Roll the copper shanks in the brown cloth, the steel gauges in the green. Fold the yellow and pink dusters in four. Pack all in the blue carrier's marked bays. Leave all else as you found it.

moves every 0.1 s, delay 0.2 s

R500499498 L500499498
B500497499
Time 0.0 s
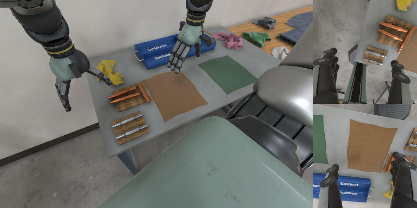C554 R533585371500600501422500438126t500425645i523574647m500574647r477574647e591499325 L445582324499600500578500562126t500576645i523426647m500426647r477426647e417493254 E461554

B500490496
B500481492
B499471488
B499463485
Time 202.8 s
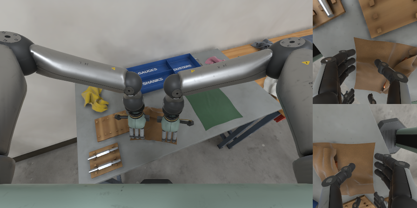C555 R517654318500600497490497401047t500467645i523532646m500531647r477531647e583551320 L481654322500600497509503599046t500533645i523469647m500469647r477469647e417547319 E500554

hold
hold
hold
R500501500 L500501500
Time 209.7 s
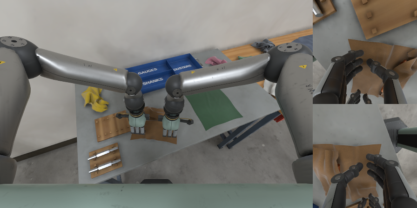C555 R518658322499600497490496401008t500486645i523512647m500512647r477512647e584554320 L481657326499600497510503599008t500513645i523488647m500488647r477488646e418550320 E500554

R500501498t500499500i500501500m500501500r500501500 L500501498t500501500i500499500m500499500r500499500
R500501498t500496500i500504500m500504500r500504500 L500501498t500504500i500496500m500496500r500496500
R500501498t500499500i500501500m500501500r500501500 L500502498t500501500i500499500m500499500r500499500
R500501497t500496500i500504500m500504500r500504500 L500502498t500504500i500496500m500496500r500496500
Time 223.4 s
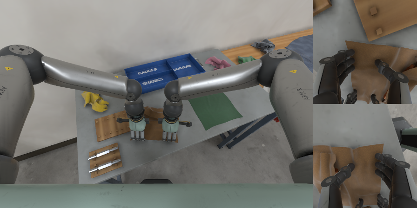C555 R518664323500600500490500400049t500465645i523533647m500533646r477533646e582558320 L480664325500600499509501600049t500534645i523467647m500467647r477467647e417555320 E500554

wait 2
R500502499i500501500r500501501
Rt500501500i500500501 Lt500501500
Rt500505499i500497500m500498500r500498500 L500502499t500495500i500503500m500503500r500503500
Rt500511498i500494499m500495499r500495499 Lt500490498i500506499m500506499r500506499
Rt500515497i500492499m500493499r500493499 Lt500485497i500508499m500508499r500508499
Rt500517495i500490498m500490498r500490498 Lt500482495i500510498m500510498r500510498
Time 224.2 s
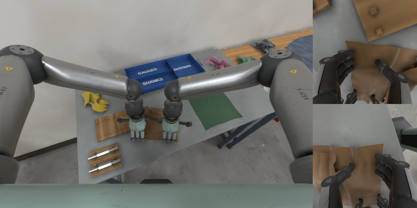C555 R518664323500600500490500400047t500467645i523532647m500532646r477532646e582558320 L480664325500600499509501600047t500533644i523468647m500468647r477468647e418555320 E500554

Rt500512497m500492499r500492499 Lt500488497i500508499m500508499r500508499
Rt500505500i500495500m500495500r500495500 Lt500508503i500498501m500498501r500498501
R501501499t500499502i500498501m500498501r500498501 L500501498t500513504i500493502m500493502r500493502
R500499499m500499501r500499501 L500499499i500492502m500491502r500491502
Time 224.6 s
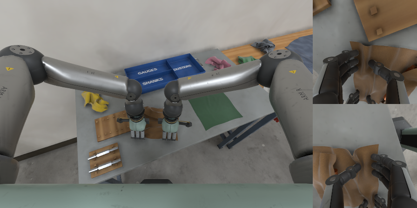C555 R518665323500600499490499400022t500483641i523522645m500523645r477523644e582559320 L480664325500600499509501600021t500517641i523478645m500478645r477478645e418555320 E500554

Rt500499501i500499501m500498501r500498501 Lt500508502i500493502m500493502r500492502
Rt500501500i500498500 Lt500506501i500495501m500495501r500495501
Rm500498500r500498500 Lt500505501
Rt500502500i500498500m500498500r500498500
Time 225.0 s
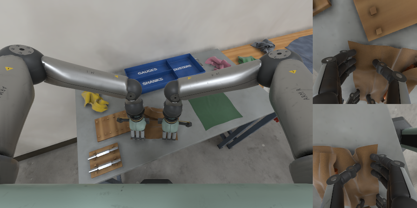C555 R518665323500600499490500400021t500482643i523521646m500521646r477521645e582559320 L481664325500600499509501600040t500528645i523471647m500470647r477470647e417555320 E500554

Rt500501500 Lt500504501r500498500
Rt500500501 Lt500501500i500500501m500501500r500501499
Rt500497501i500501500m500502500r500501500 L500502499t500499500i500501500
Rt500493502i500505501m500505501r500505501 Lt500491498i500505499m500505499r500506499
Rt500490502i500508501m500507501r500507501 Lt500485496i500509498m500509498r500509498
Rt500490502m500507501r500507501 Lt500483495i500510498m500510498r500510498
Rt500490501i500506501m500506501r500506501 L500502498t500489497r500507499
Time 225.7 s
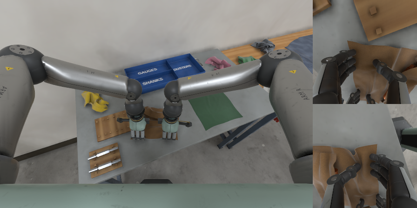C555 R518664323500600500490500400023t500480644i523521646m500521646r477521646e582559320 L481664325500600499509501600037t500527644i523472646m500472647r477472646e418555320 E500554

Rt500491501i500505501m500505501r500505501 L500502498t500497500i500503500
Rr500504501 Lt500502502m500501501r500501501
R500502499i500503500m500503500 Li500500501
Rr500503501 L500502500t500503502
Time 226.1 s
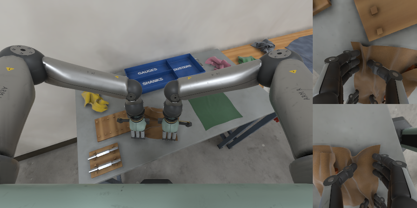C555 R518664323500600500490500400038t500471645i523527647m500527647r477526646e582558320 L481664324500600499509501600017t500515641i523480645m500480645r477480645e418555320 E500554

Rt500499500i500499500m500499500r500501500 Lt500503502
Rt500501500i500501500m500501500 Lt500504502i500499501m500499501r500499501
R501503499t500509498i500495499m500496499r500496499 Lt500507502i500497501m500497501r500497501
Rt500519495i500491498m500491498r500491498 Lt500509502i500496501m500496501r500495501
R501502499t500526491i500486497m500486497r500486497 Lt500509502i500496501m500496501
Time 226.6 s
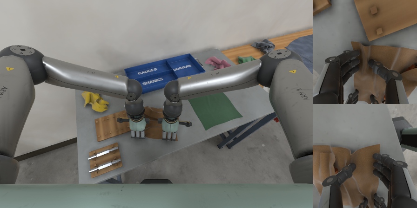C555 R518664324500600500490500400041t500469645i523528647m500528646r477527646e582559321 L481664325500600499509501600020t500518643i523479645m500479646r477480646e418555320 E500554

Rt500519493 Lt500509501i500496501m500496501r500495501
R500501499t500509497i500493499m500493499r500493499 L499502498t500508501i500496501m500496501r500496501
R500501499t500499503i500497501m500498501r500498501 Lt500508502m500496501r500496501
Rt500494505i500500502r500500502 Li500496502m500496501
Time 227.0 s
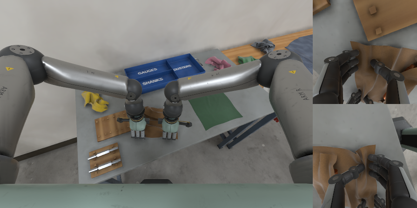C555 R518665323500600500490500401006t500492638i523515644m500515644r477514643e582559320 L481664325501600499509501600029t500524644i523477646m500477646r477477646e418555320 E500554

R500501500t500493504m500501502r500501502 Lt500505502
R500502500t500495503 Lt500502501i500499501m500500501r500500501
Rt500495502i500503501m500503501r500503501 Lt500498500i500501500m500501500r500501500
Rt500493502i500506502m500506502r500507502 Lt500490497i500505498m500506498r500506498
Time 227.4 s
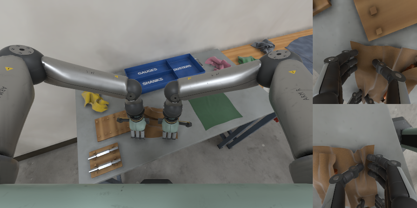C555 R518665323500600500490500400009t500487642i523513645m500514645r477513644e582559321 L480664325501600499509501600035t500527645i523476647m500474647r477474647e417555320 E500554

Rt500490502i500509502m500508502r500509502 Lt500483494i500509497m500509497r500510497
Rt500490502i500509502m500508502r500509502 L500502499t500483495i500509498m500509498
R500502498t500490502i500509502m500508502r500509502 Lt500490497
Rt500492502i500508501m500507501r500508502 L500501499t500498501i500502501m500502501r500502501
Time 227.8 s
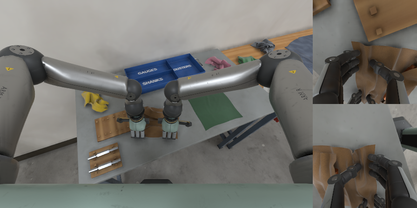C555 R518665324500600500490500400018t500482643i523517646m500517646r477517645e582559320 L480664325500600499509501600018t500517642i523482645m500481645r477481645e417555320 E500554

Rt500493502i500507501m500507501r500507502 Lt500503502
L500502499t500504503
R501502498 Lt500504502i500499501m500499501
Rt500499501i500501501m500501501r500502501 Lt500503502r500499501
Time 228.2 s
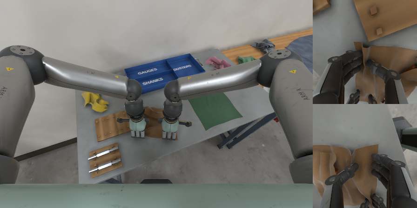C555 R518664324500600500490500400031t500475645i523524646m500524646r477523646e582559320 L480664325500600499509501600010t500513642i523485645m500485645r477485645e418555320 E500554

Rt500501500i500499500m500499500r500501500 Lt500504501i500498501m500498501r500498501
Rt500509497i500496499m500496499r500496499 Lt500506502i500496502m500496502r500496502
Rt500518494i500491498m500491498r500491498 Lt500508502i500494501m500495501r500495501
Rt500523491i500488497m500488497r500488497 Li500494501m500495501r500495501
Rt500516494r500490498 L500502498t500507502i500494501m500495501r500495501
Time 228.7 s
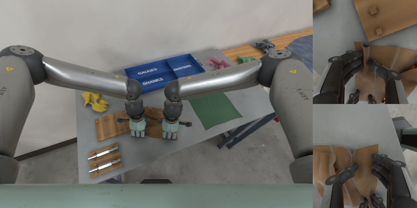C555 R518664323500600500490500400027t500478644i523523646m500523646r477522646e582559320 L481664325500600499509501600014t500516643i523485645m500484645r477484646e418555320 E500554

R500501500t500507498m500494499 Lt500507502i500495502m500495501r500496501
R500501500t500498503i500499501m500499501r500498501 Lt500507502i500496502m500496501r500496501
R500501499t500494504r500501501 Lt500507502m500497502r500497501
R500502499t500494504i500502502m500502502r500502502 Lt500506502
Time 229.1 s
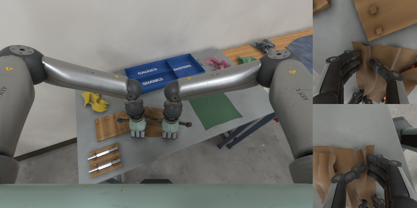C555 R518665323500600500490500400000t500495638i523513644m500513644r477511644e582559320 L481664325501600499509501600023t500520644i523480646m500480646r477480646e417555320 E500554

Rt500495503 Li500497501
Rt500496502r500503502 L499503499
Rt500497502 Lt500501501i500500501m500501500r500501500
Rt500496502i500503502m500503502r500504502 Lt500498500i500501500m500502500
R500502499t500493502i500504502m500504502r500506502 Lt500491497i500505498m500506498r500505498
Rt500491502i500505502m500505502r500507502 L499502499t500484494i500509497m500509497r500509497
